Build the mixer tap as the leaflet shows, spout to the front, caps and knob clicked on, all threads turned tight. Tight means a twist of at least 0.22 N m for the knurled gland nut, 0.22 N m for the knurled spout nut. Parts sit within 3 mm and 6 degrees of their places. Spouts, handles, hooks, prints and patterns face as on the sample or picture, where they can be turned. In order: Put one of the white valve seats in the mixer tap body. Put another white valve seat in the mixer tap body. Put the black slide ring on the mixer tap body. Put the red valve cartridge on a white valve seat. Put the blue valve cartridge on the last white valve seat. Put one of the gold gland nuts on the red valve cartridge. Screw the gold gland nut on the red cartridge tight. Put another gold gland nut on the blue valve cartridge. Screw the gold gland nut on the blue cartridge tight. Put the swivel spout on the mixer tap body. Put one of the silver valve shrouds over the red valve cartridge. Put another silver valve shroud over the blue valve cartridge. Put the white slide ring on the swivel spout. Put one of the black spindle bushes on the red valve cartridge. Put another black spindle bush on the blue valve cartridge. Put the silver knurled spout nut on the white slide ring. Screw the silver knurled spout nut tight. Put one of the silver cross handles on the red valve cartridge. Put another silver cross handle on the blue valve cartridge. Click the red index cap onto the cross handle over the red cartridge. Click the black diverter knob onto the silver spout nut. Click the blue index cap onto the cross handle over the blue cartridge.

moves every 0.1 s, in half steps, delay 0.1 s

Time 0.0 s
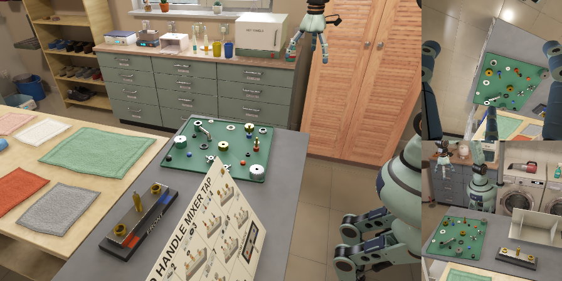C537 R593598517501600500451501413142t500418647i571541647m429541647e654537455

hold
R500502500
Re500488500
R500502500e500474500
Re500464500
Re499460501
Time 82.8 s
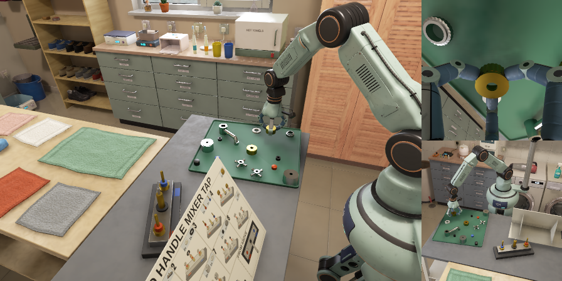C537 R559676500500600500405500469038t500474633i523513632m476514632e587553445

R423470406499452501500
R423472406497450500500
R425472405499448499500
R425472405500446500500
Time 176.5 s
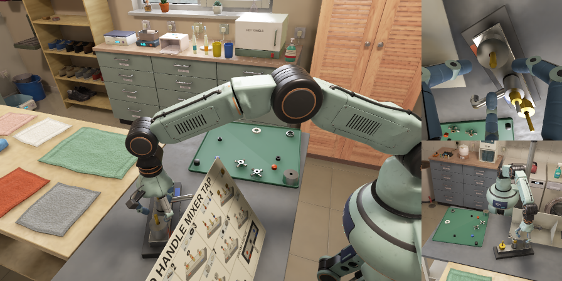C537 R462654384501600498444502583060t500462640i534519640m468519640e545568385

R578474595500516500500
R582486594501516499500
R589494589501518499500
R595498583501518499500
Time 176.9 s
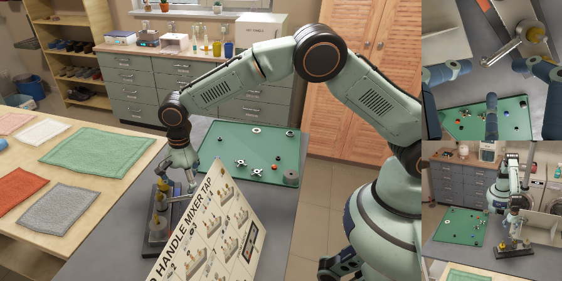C537 R481651404500600498455501589060t500462640i534519640m468519640e558550395

R602502579501520499500
R606508574501520499500
R608512566501520499500
R611514560503520497500
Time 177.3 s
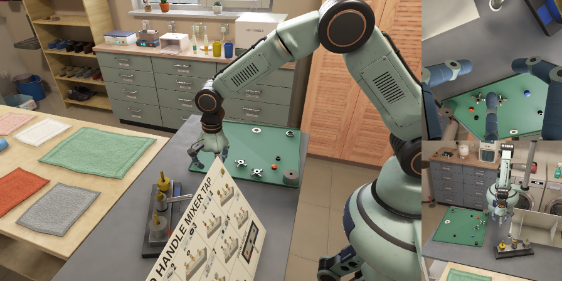C537 R504652420499600499469501595060t500462640i534519640m468519640e572539401

R613516551503520497500
R617518544501520499500
R621522537501520499500
R620524528501520499500
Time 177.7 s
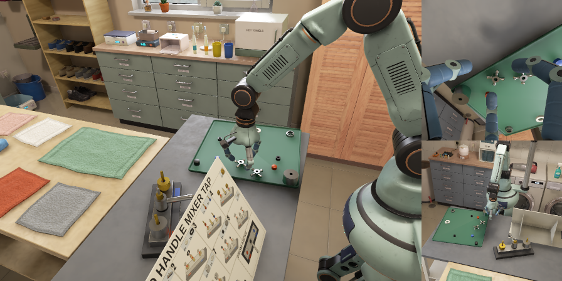C537 R530656430500600499484500599060t500462640i534519640m467519640e584532403

R620528522501520499500
R620530517501518499500
R610534510501516499500
R595536505501514499500
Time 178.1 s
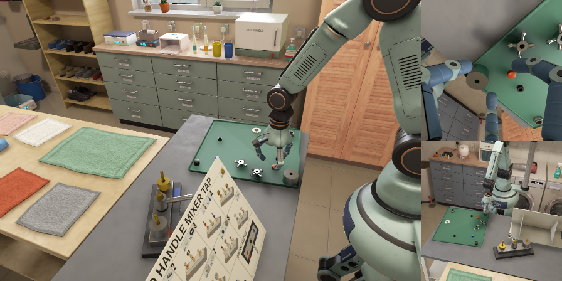C537 R556663433499600500498500600060t500462640i534519640m467519640e593528405

R568536502500514497500
R537530501500512497500
R516518501501508499500
hold
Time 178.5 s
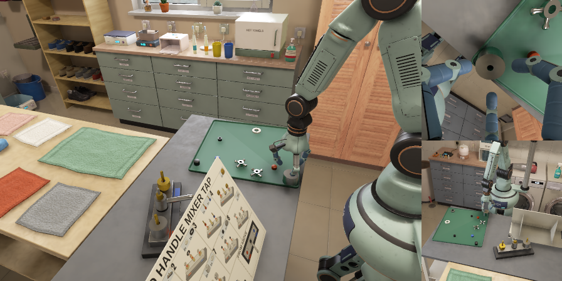C537 R566669433500600500507500600060t500462640i534519640m467519640e593529408

hold
hold
R501516499
R504532498
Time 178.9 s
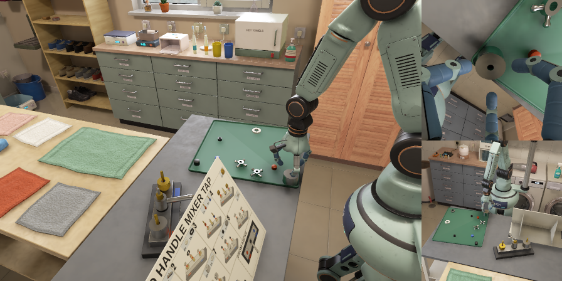C537 R566670433500600500507500600060t500462640i534519640m467519640e593529408

R503542500
R501546501
R501538501
R500522500
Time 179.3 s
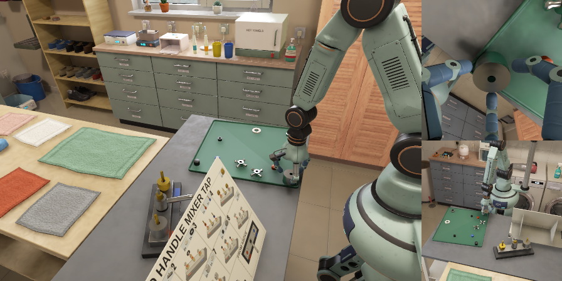C537 R567680433500600500507500600060t500462640i534519640m467519640e585535415

R501510499
hold
R500500500
hold
Rt500502498i496498494m504498494
Rt500505494
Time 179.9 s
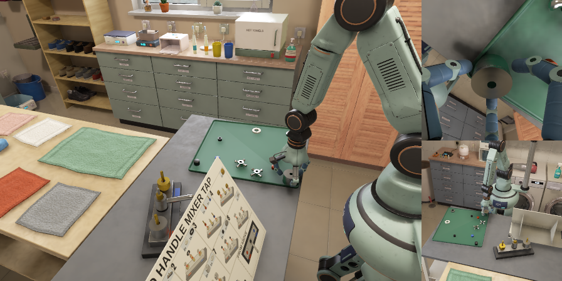C537 R567681433500600500507500600060t500462640i534519640m467519640e584536415

Ri496498494m503498494
Ri496498496m504498497
Rt500500501i499500500m500500499
Rt500501504i495497499m505497499
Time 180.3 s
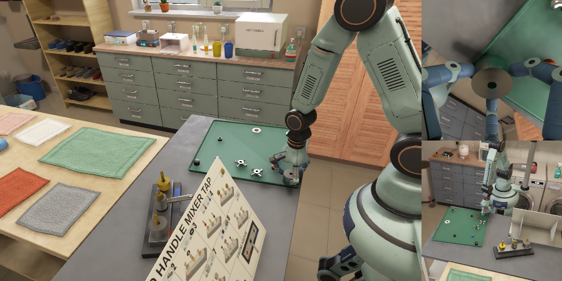C537 R567681433500600500507500600050t500466634i529516633m472516633e584536415

Rt500506501i490494496m510494496
Rt500511498i485491493m515492493
R499498499t500511496m513493494
R493484499t500511496i487493494
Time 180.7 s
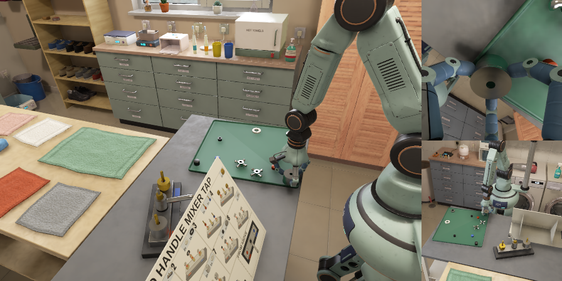C537 R567681433500600500507500600047t500467638i527515633m473515633e584535415

R483468498500498500500
R452458494500494500500
R420456490500492500500
R402456486500490500500
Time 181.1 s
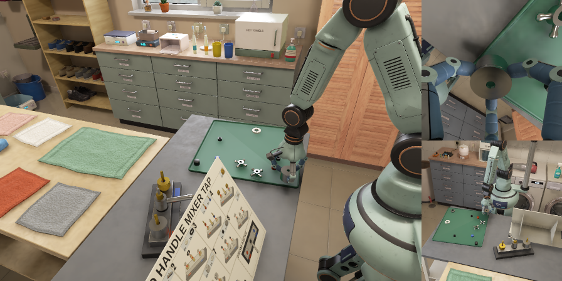C537 R559674432500600501504499600047t500467638i527515633m474515633e586532409

R392456485499490501500
R387458484499490501500
R387460484499488501500
R389462486499486501500t500512495i488493495m511493495
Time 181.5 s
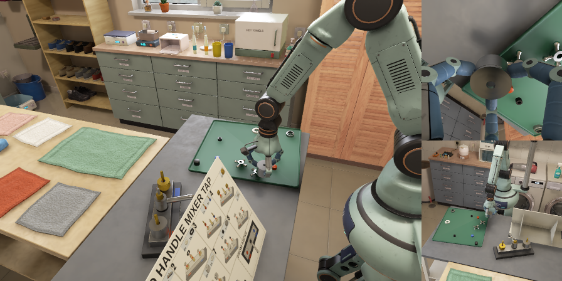C537 R535664429500600501496499600047t500467638i527515633m474515633e581534405

R389464486500486500500
R386466486500486500500
R386466486499486501500
R387468484499486501500
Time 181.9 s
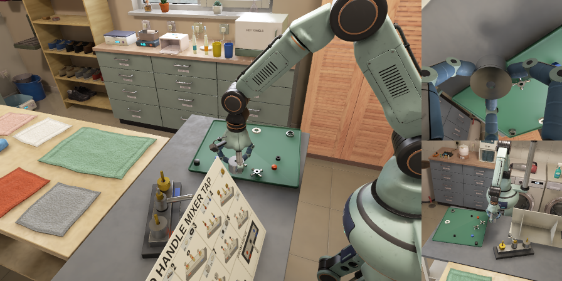C537 R510656426501600501486500599047t500467638i527515634m473515633e571540403

R385468484499486501500
R383472486500486503500
R383474486500486503500
R385476484499488501500t500512494m511494496
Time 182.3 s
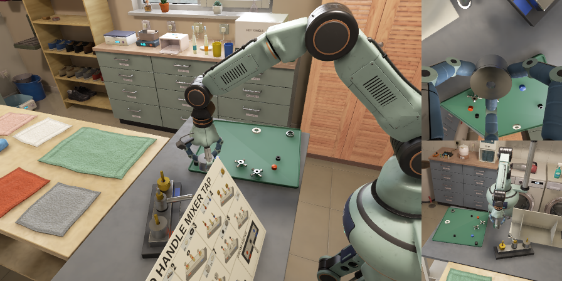C537 R485650423501600500475500597047t500467638i527515634m473515633e558552403

R386480486500488503500
R393488487500488503500i489492496
R407496489501490501500
R434508492501490501500
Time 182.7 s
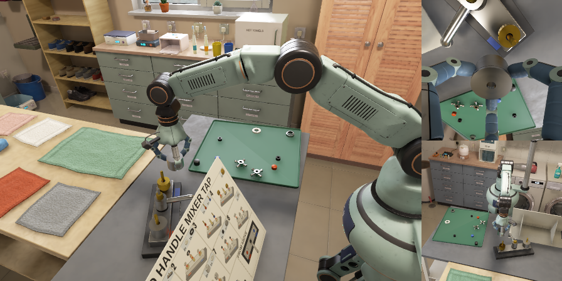C537 R464646421501600500468500595047t500468637i527516634m473515633e546568402

R463516496500492503500
R483510501
hold
hold
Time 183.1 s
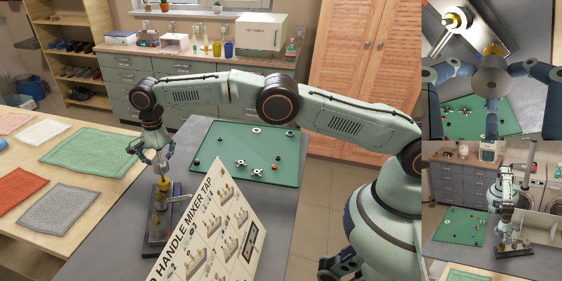C537 R454648420501600500462500593047t500468637i528516634m474516633e539585402

hold
R500506503499498501500
R500514503496498502500
R500526503m510492496
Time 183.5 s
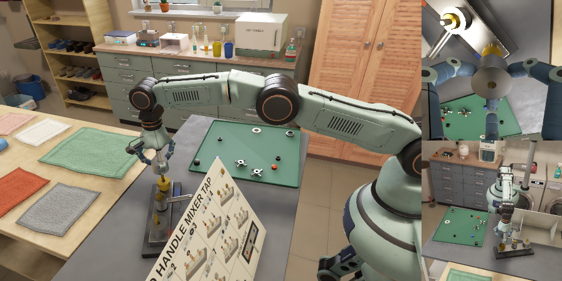C537 R454649420500600500462500592047t500468637i528516634m474516633e539585402

R500540503
R500550500
R500554500
R500554500
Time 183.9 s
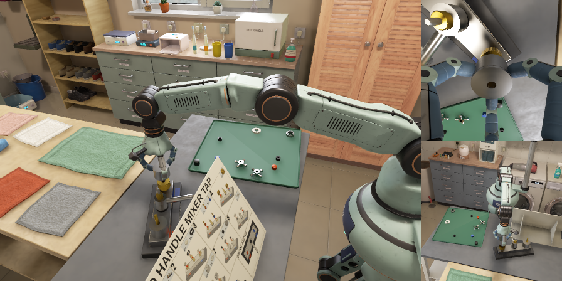C537 R454658420500600498462501592047t500468637i527516634m473515634e538587403

R500552500
R500540500
R500526500
R500512500
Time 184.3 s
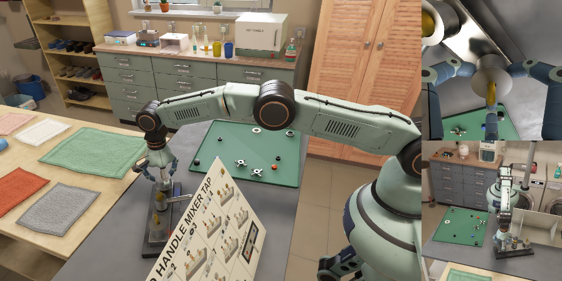C537 R454668420500600498462501592047t500468637i527516634m473515634e538591403

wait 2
R500502500t500507496i494495498m505496498
Rt500500499i499500500m501500500
Rt500498503i502501503m498501500
Rt500497504i503502505m497502501
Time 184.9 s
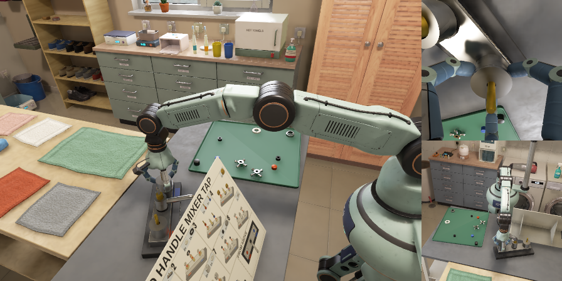C537 R454669420499600499462501592050t500466637i529516635m472516634e538591403

Rt500498504
Rm498501501
Rt500500499i500500499m496502504
Rt500500498m497502504
R500488500t500499498i501501499m499501503
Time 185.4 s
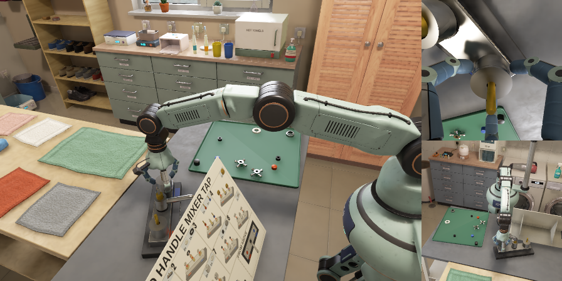C537 R454669420499600498462501592056t500464641i531517639m468518637e538591403

R500466500
R508450510500504500500t500499499m501500500
R524450524500506500500t500500499
R546464547500510500500
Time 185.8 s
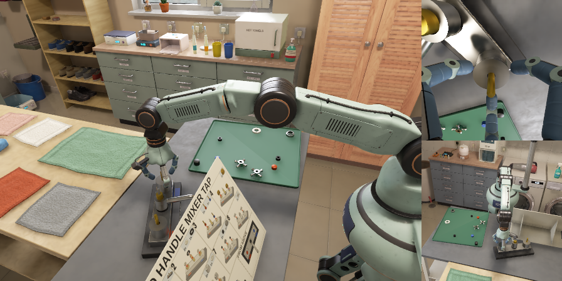C537 R455662422499600498463501593058t500463639i532518638m468519639e540583404

R569478573500514500500
R584492589501516499500
R588500596501518499500
R588506596500520497500
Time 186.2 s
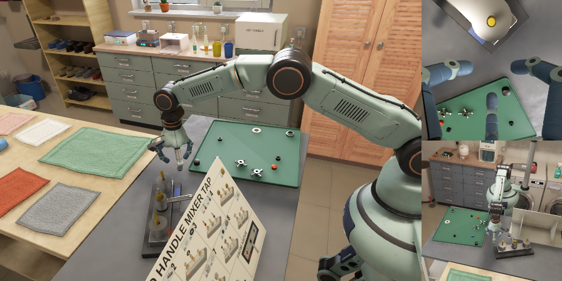C537 R468658435499600499472501596057t500464638i532518638m468519638e548570410

R588510593500522497500
R588512593501522499500
R588514593500522500500
R587516592500522500500
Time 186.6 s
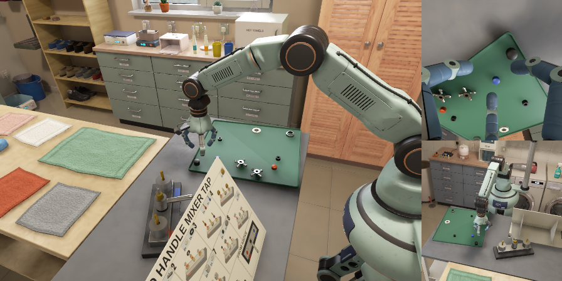C537 R491660458499600499489501599057t500464638i532518638m468519638e560559422

R587518595501524499500
R587518592501524499500
R588520593501524499500
R588522593501524499500
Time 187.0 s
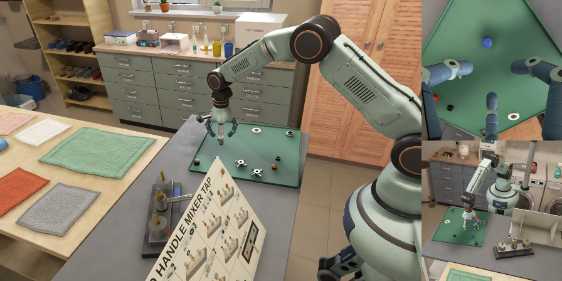C537 R508664476499600499505501600057t500464638i532518638m468519638e566558430

R587524592501522499500
R587524592501522499500
R587526592501520499500
R582528588501518499500
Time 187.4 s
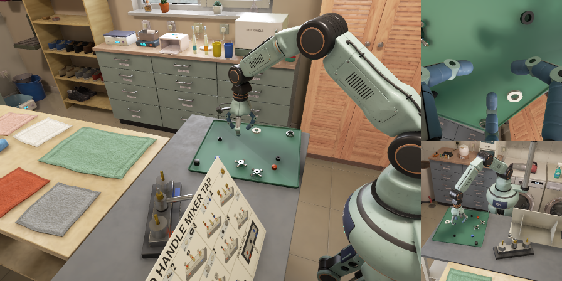C537 R530670499499600499525501597057t500464638i532518638m468519638e576561444

R578528581501518499500
R561526564503518500500
R540522545503516500500
R524516524501510499500
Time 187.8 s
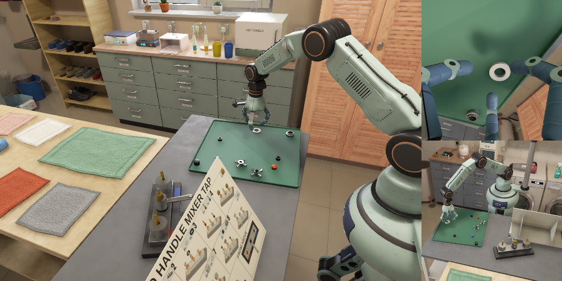C537 R546675515500600500538501593057t500464638i532518638m468519638e582567452

hold
R501502501
R499500499500500500500
hold
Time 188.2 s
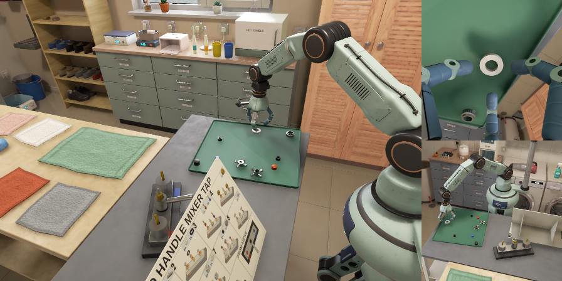C537 R548677517500600500540500591057t500464638i532518638m468519638e582568453

R500506500t500504496i496498494m504497494
R497520500t500505494
R497532500t500504495i496498495m504498495
R497540500i498499499m502499499
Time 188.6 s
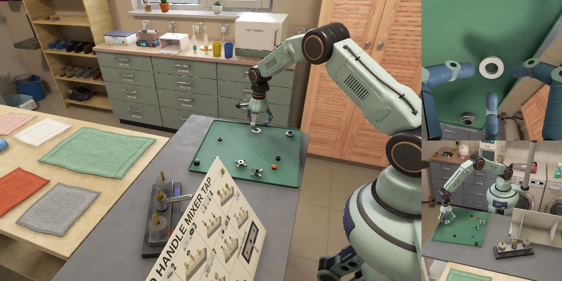C537 R547681517500600500540500591048t500468633i528516633m472516633e582570454

R497536500
R500526500t500501500
R500514500t500500502i496498498m504498498
Rt500500501i500499500m500500499
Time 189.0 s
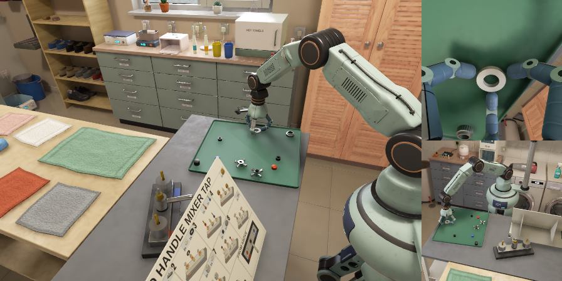C537 R547686517500600500540500591046t500469633i527515633m474515633e581573455

Rt500501500i497498499m503498499
Ri502501501m498501501
hold
Rt500503500i496498501m503498501
Rt500504500i496498501
Rt500506500
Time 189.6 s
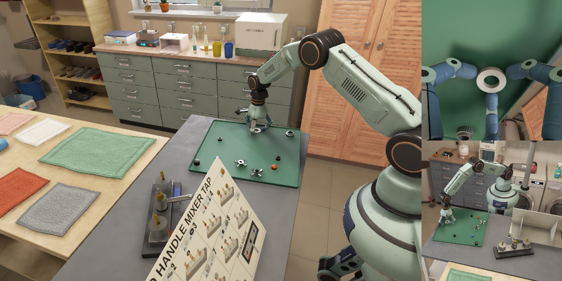C537 R547686517500600500540500591040t500471633i524514632m476514632e581573456

Ri496498500m504498500
Rt500499500i499499500m501500500
Rt500502498i495497497m505497497
Rt500506496i490494494m509495494
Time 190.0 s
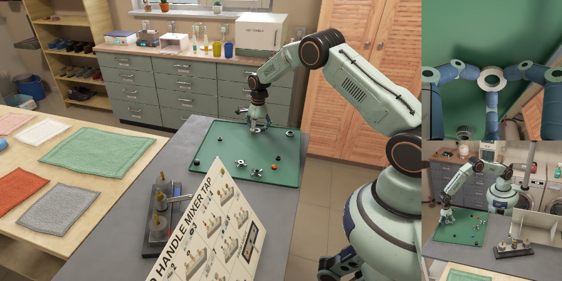C537 R547686517500600500540500591035t500473633i522512632m478513632e581573455

Rt500508496i488493493m512493493
R497492494
R492476488i489494494
R476462467500494500500m511495494
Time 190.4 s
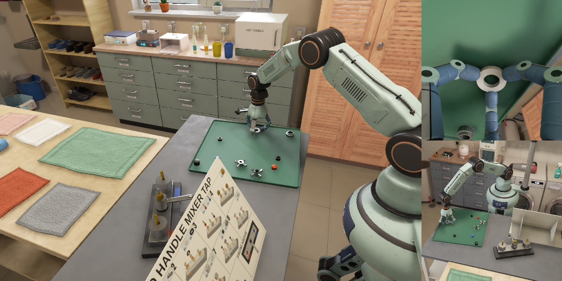C537 R546684516500600500540500591033t500474632i521512632m479511632e580572454

R453456439500488500500
R435456417500486500500
R430458407500484500500
R427462404500482500500
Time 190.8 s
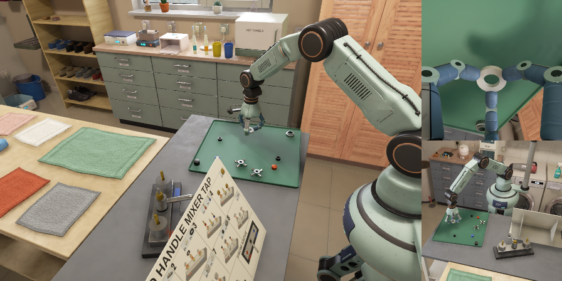C537 R533675499500600501531499595033t500474632i521512632m479511632e575561443

R427464404499482499500
R427464404497480500500
R427464404497478500500
R429468403499478499500
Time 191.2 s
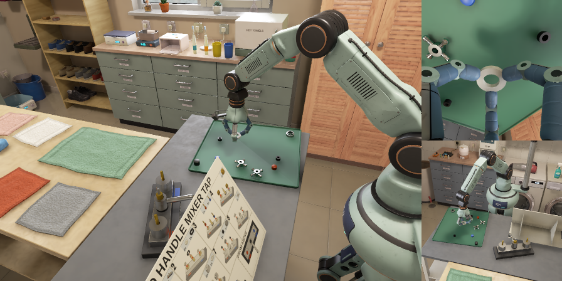C537 R517667479500600500516500599033t500474632i521512632m479511632e570555431

R427468402500478500500
R426470403499476501500
R427470404499476501500
R427470404499478501500
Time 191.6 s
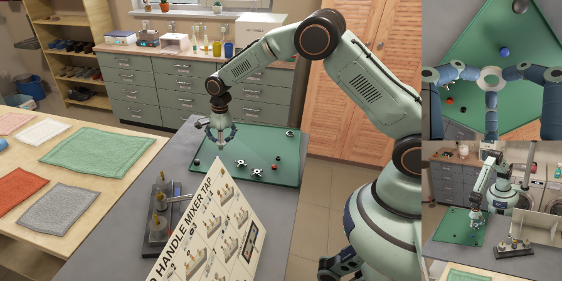C537 R503661460500600500500500600033t500474632i521512632m479511632e565553422

R427470402497476500500
R427474402499476499500
R424476402500478500500
R426476403499478501500
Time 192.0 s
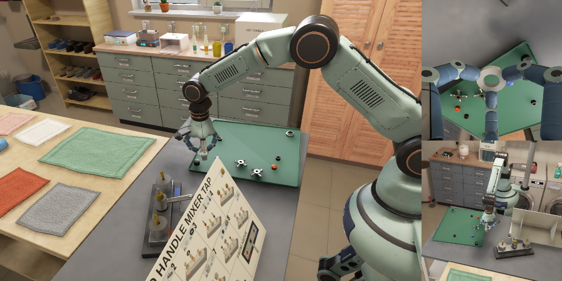C537 R484654436501600500480500598033t500474632i521512632m479511632e557555409

R427478402499478501500
R427480402499478501500
R424482402499480501500
R429488406500482500500
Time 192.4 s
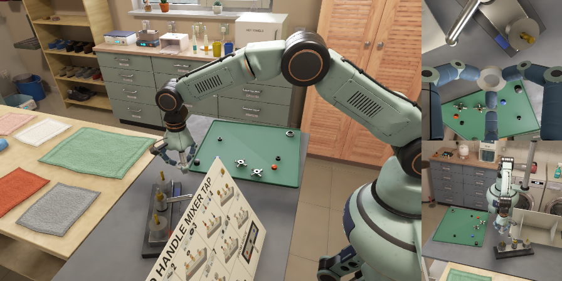C537 R470650417500600500466500594033t500474632i521512632m479511632e551560401

R435494411500482500500
R448504429499482501500
R464514454499484501500
R482514478499490501500
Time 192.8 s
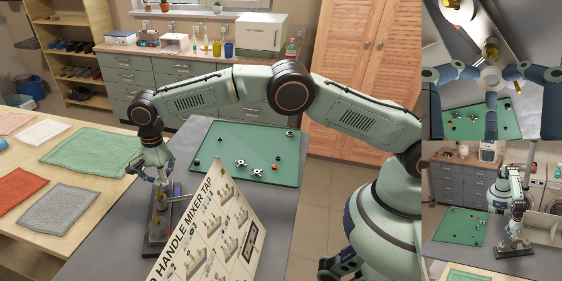C537 R456650399500600500453500588033t500474632i521512632m479511632e541575392

R494508492
hold
hold
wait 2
R500506503497500497500
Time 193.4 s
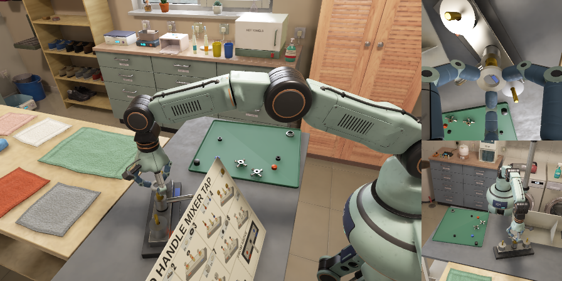C537 R455651398500600500451500587033t500474632i521512632m479511632e541577391

R500514503493500496500
R500526503494500497500
R500534500
R501540499
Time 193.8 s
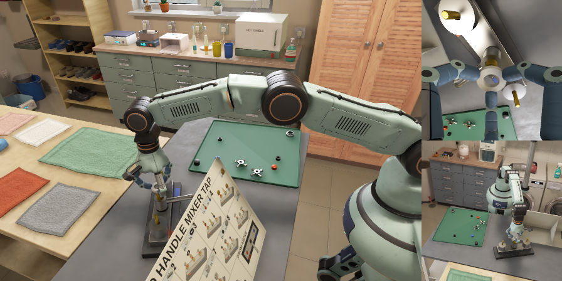C537 R455654398502600496451504587033t500474632i521512632m479511632e539580392

R500542500
R500532500
R500520500
R500510500
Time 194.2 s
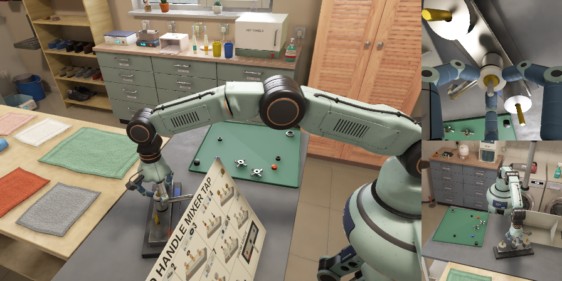C537 R455662398502600496451504587033t500474632i521512632m479511632e538582392

hold
hold
hold
Rt500504498i494497498m506498498
